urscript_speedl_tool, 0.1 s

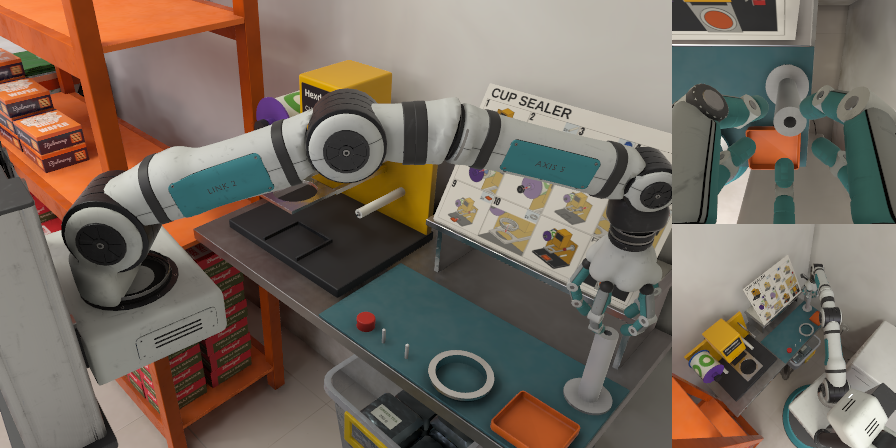R 433 626 724, 8 99 7, -17 8 -98, 52, tips 0 -34 146, 32 -10 146, 20 27 146, -20 28 146, -33 -10 147. Base. Camera 1619, 0 53 85, 100 0 0

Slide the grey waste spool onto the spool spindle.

speedl(in_tool([0.006, -0.007, 0.009, 0.00, 0.00, 0.00]), a=5)
rq_move(171)
set_thumb([0.000, 0.000, 0.000])
set_index([0.000, 0.000, 0.000])
set_middle([0.000, 0.000, 0.000])
set_ring([0.000, 0.000, 0.000])
set_little([0.000, 0.000, 0.000])
set_base([0.000, 0.000, 0.00])
